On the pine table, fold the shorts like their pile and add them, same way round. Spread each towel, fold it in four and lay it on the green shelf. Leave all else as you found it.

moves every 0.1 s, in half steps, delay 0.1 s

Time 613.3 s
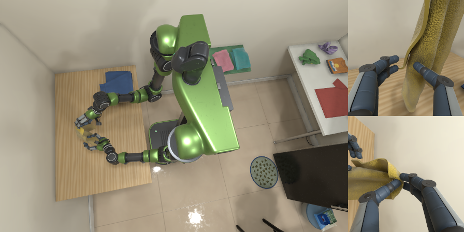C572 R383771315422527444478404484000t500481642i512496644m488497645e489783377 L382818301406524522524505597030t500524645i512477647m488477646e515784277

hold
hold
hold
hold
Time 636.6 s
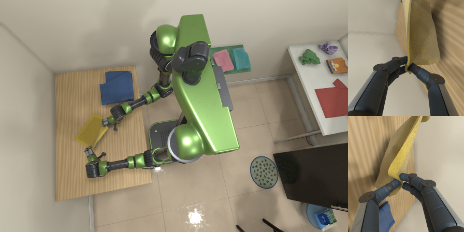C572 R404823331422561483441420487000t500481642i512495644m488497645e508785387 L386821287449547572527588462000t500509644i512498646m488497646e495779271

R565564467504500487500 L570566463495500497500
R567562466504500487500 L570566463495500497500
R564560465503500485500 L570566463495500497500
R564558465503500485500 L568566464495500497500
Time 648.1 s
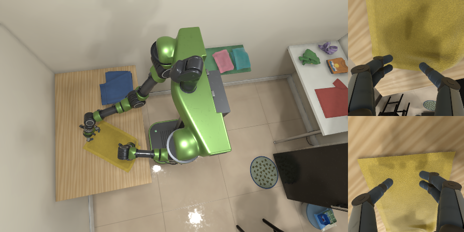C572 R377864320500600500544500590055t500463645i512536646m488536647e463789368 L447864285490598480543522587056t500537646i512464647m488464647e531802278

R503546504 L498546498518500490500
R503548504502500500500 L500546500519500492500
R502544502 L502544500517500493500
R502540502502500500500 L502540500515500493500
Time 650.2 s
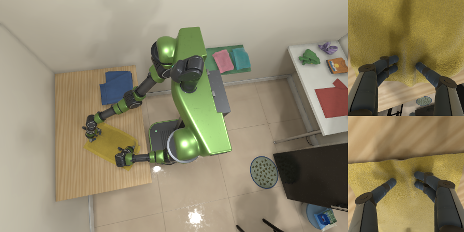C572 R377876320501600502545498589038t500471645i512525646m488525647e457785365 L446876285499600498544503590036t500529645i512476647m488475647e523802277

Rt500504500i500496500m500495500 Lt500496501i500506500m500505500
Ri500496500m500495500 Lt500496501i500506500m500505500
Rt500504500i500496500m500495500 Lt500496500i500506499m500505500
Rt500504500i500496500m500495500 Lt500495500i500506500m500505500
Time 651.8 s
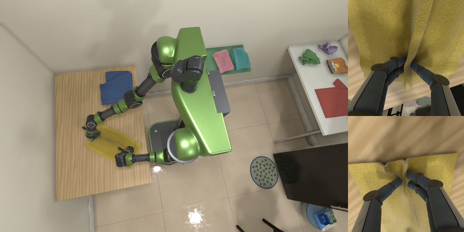C572 R377876320501600502545498589009t500483646i512509647m488509648e457785365 L446876285498600497544503590006t500517646i512494647m488495647e524802277

Ri500493499 Lt500475488i500521490m500517490
Rt500506498i500494497m500494498 Lt500469482i500526485m500523486
Rt500518492i500486492m500485493
Rt500528485i500478487m500477488
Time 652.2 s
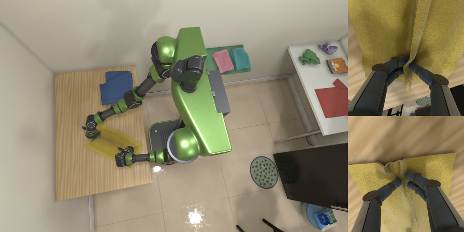C572 R377876320501600502545498589005t500484645i512506647m488508647e457785365 L446876285498600497544503590000t500514644i512496646m488497645e523802277

Rt500529483i500476486m500476487 Lt500472484i500524486
hold
Rm500478488
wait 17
R504492499498500500500 L502492500496500501500
R502478500496500503500 L502480498495500503500
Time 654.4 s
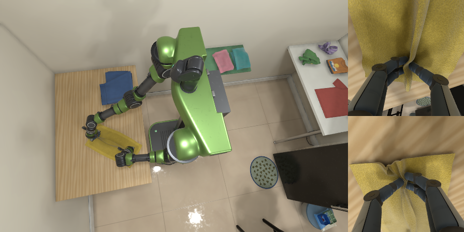C572 R377876320501600502545498589000t500488643i512505646m488504645e457785365 L446876285498600497544503590000t500514644i512496646m488497645e524802277

R501466496493500504500 L501466496487500507500
R499454494489500506500 L499456494482500510500
R498450490485500507500 L498452490474500513500
R495450487481500508500 L498452488468500515500
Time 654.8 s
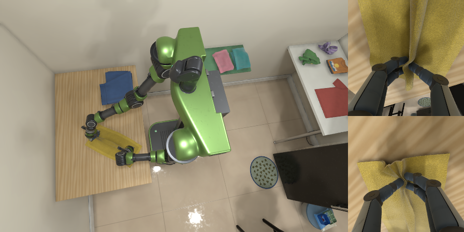C572 R376872319500600499545501589000t500488643i512504646m488504645e460788367 L446872284496600492544509589000t500513644i512496646m488497645e526802278

R492450481480500510500 L493452483465500517500
R489452478480500510500 L490452480465500517500
R487450476484500509500 L489452476469500517500
R489452474487500507500 L489452476474500513500
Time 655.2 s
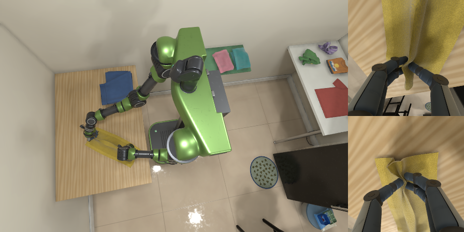C572 R375865317495599490544511589000t500487643i512504646m488504645e464790369 L445865281488596476543526586000t500513643i512496646m488497645e531802278

R488452472489500504500 L489452474480500510500
R488452472491500504500 L489454474481500508500
R486454472493500504500 L488456472483500507500
R486456472493500504500 L488458472483500507500
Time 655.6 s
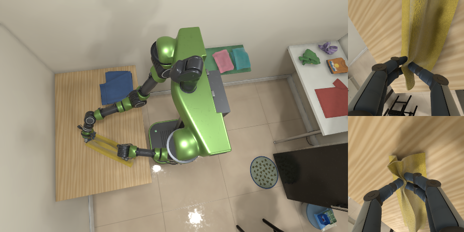C572 R373857312492598482544520588000t500487643i512504646m488504645e464790369 L442857276481591462540543581000t500513643i512496646m488497645e532802277

R488458470495500503500 L488458472485500507500
R488460470495500503500 L488462472485500507500
R488462472495500503500 L488464472487500507500
R489468474495500503500 L489470474489500506500
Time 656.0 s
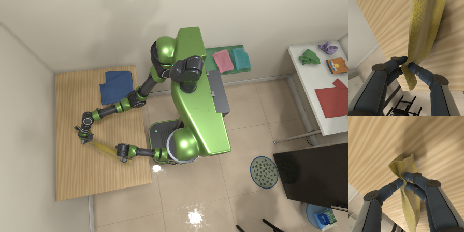C572 R371851308490597479544523587000t500487643i512504646m488504645e463789368 L440851272478587455539550578000t500512643i512496646m488497645e532802277

R493478483 L492478481491500504500
hold
R500494498
hold
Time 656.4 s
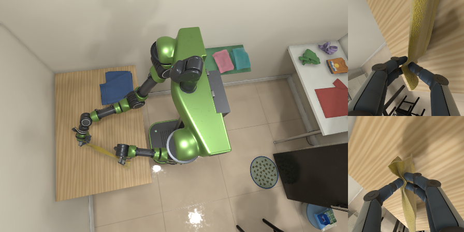C572 R369846303489597477543526586000t500487643i512504646m488504645e462788366 L438846268475583450537556574000t500512643i512496646m488497645e531802277

hold
hold
hold
L502498502
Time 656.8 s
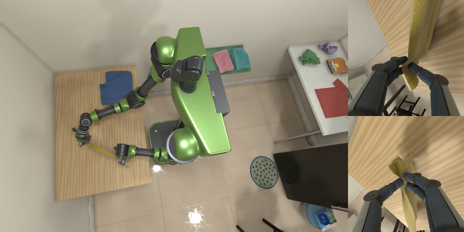C572 R369846303489597477543526586000t500487643i512504646m488504645e462788366 L438846268475583450537556574000t500512643i512496646m488497645e531802277

L503498504
hold
hold
hold
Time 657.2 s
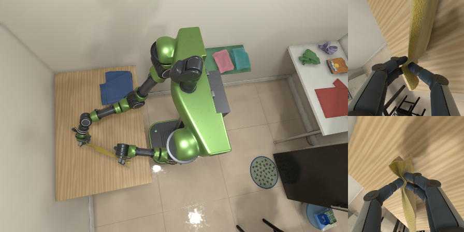C572 R369846303489597477543526586000t500487643i512504646m488504645e462788366 L438846268475583450537556574000t500512643i512496646m488497645e531802277

hold
hold
hold
hold
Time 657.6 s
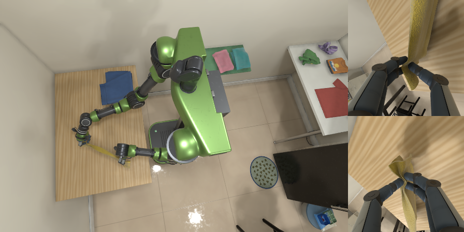C572 R369846303489597477543526586000t500487643i512504646m488504645e462788366 L438846268475583450537556574000t500512643i512496646m488497645e531802277

hold
hold
hold
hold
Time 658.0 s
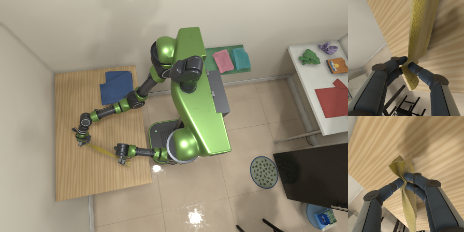C572 R369846303489597477543526586000t500487643i512504646m488504645e462788366 L438846268475583450537556574000t500512643i512496646m488497645e531802277

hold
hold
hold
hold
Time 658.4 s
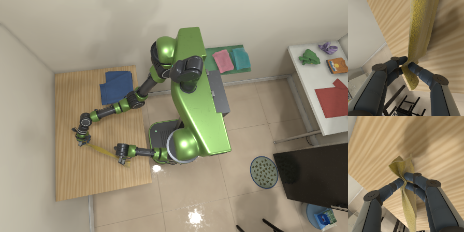C572 R369846303489597477543526586000t500487643i512504646m488504645e462788366 L438846268475583450537556574000t500512643i512496646m488497645e531802277

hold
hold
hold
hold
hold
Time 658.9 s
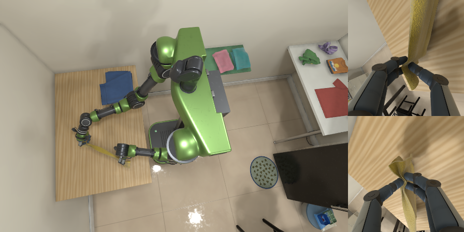C572 R369846303489597477543526586000t500487643i512504646m488504645e462788366 L438846268475583450537556574000t500512643i512496646m488497645e531802277

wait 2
R506504511496500501500 L508506511
R513512522495500503500 L512512520
R519516533493500504500 L518518531498500502500
R522518538491500506500 L520518537
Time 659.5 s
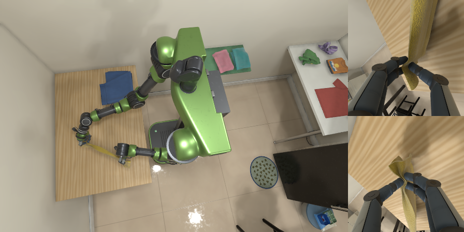C572 R369847304488596476543527586000t500487643i512504646m488504645e463789367 L439847269475583450537556574000t500512643i512496646m488497645e532802277

R522514540491500506500 L522516540496500503500
R523514544489500506500 L523514542496500503500
R524512546489500504500 L524512546495500503500
R524512550489500504500 L526510548495500503500
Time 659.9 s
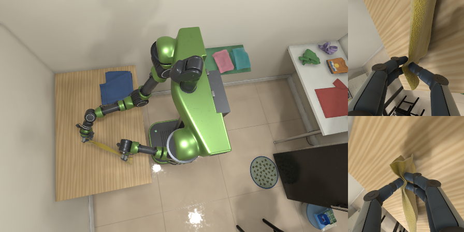C572 R372849311486595471542532585000t500487643i512504645m488504645e468793372 L442850275474582448536558573000t500512643i512496646m488497645e535802276

R527512552489500506500 L526510550495500503500
R529512551487500507500 L527512552495500503500
R529514551487500507500 L527516552493500504500
R527516552487500507500 L529518551489500504500
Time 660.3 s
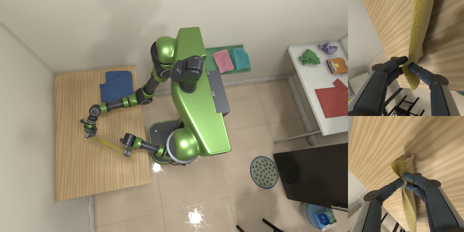C572 R376852318483592465541539582000t500487644i512504645m488504645e475796377 L446852283473579446535561571000t500512643i512496646m488497645e537802275

R526522550487500507500 L528522549489500506500
R524526548485500507500 L526526548489500506500
R524530546485500507500 L524530546489500506500
R523534544485500507500 L523536542489500504500
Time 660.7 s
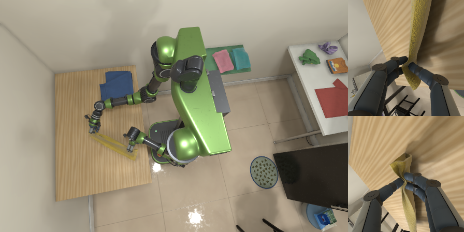C572 R380854325480589459540545580000t500487644i512504645m488503645e482799381 L449854290471576441534565568000t500512643i512496646m488497645e537801273

R522538540485500507500 L522538538491500506500
R520540537485500507500 L522540536491500504500
R519540533487500507500 L519540533493500505500
R517540531487500507500 L517540531493500504500
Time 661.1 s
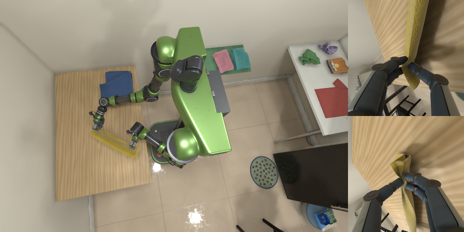C572 R383861333476584451538554575000t500487644i512504645m488503645e486800384 L453861297469570436531571563000t500512643i512496646m488497645e535802272

R516540527489502506500 L516540527493500504500
R513540526489500506500 L515540525493500504500
R513538522489500506500 L515540522495502503500
R510536520491500506500 L512536518495502503500
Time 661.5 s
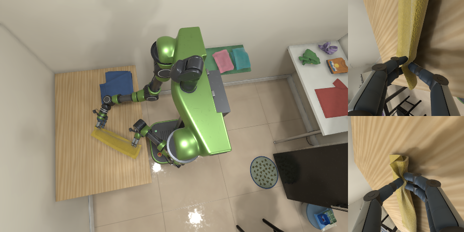C572 R385866337474580446536560572000t500487644i512503645m488503645e486800385 L455866302467567433530574560000t500512643i512496647m488497645e532802273

R509524513493500504500 L509526513
hold
hold
hold
